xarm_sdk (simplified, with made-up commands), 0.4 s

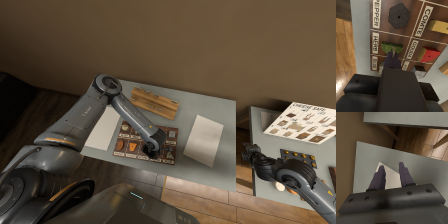R 408 -374 215, 49 -17 -86, -77 -54 -34, 36. L 212 103 94, 0 0 -100, 97 23 0, 3. Base. Head 22 69. Camera 212 21 865, 34 13 -93, 37 -93 0
right.set_servo_cartesian([408.4, -373.7, 214.6, -158.5, -23.0, -64.1])
right.set_gripper_position(328)
left.set_servo_cartesian([211.6, 102.5, 93.6, 179.8, 0.0, 103.3])
left.set_gripper_position(27)
base.move(0.0, 0.0, 0.0)
head.move(21.6, 68.8)

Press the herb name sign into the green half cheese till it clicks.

left.set_servo_cartesian([211.4, 102.6, 76.8, 179.8, 0.0, 103.3])
left.set_gripper_position(0)
base.move(-0.1, 0.0, 0.0)
